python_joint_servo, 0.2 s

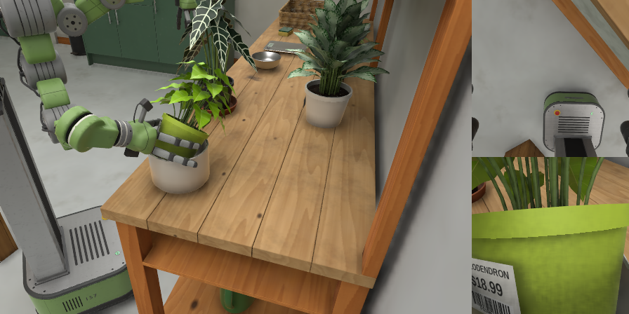R joints 83 -12 49 83 122 -140 78, 344 -519 124, 86 21 -46, 24 -97 0, 126, tips 18 -76 146, 18 75 146, -18 103 128, -18 -103 128. L joints -1 46 58 9 119 149 -150, 652 190 194, 0 0 -100, 0 -100 0, 126, tips 18 74 147, 18 -74 147, -18 -74 147, -18 74 147. Torso joints 692. Camera 118 -1273 610, 38 73 -57, 89 -46 2
right.servo_j([1.450, -0.210, 0.850, 1.451, 2.136, -2.441, 1.369])
right.gripper.move(0.126)
right.move_thumb(0.018, -0.076, 0.146)
right.move_index(0.018, 0.075, 0.146)
right.move_middle(-0.018, 0.103, 0.128)
right.move_ring(-0.018, -0.103, 0.128)
left.servo_j([-0.012, 0.808, 1.017, 0.152, 2.074, 2.605, -2.626])
left.gripper.move(0.126)
left.move_thumb(0.018, 0.074, 0.147)
left.move_index(0.018, -0.074, 0.147)
left.move_middle(-0.018, -0.074, 0.147)
left.move_ring(-0.018, 0.074, 0.147)
torso.move(0.692)

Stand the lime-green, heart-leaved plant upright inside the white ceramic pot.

right.servo_j([1.446, -0.212, 0.847, 1.455, 2.128, -2.432, 1.363])
right.move_thumb(0.018, -0.075, 0.146)
right.move_index(0.018, 0.076, 0.146)
right.move_ring(-0.018, -0.102, 0.129)
